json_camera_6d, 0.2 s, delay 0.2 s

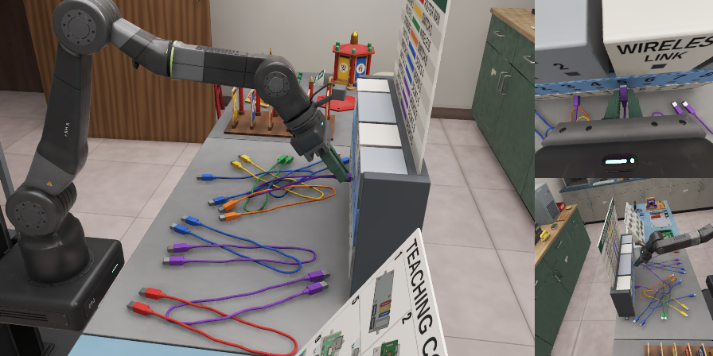R 146 -10 953, 58 75 31, -15 48 -87, 13. Base. Camera 591, 0 -88 -48
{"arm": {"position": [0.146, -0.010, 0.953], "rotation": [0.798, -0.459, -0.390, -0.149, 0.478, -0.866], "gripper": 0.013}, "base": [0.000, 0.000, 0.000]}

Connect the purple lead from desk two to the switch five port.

{"arm": {"position": [0.156, -0.009, 0.951], "rotation": [0.791, -0.469, -0.392, -0.148, 0.474, -0.868], "gripper": 0.000}, "base": [0.000, 0.000, 0.000]}
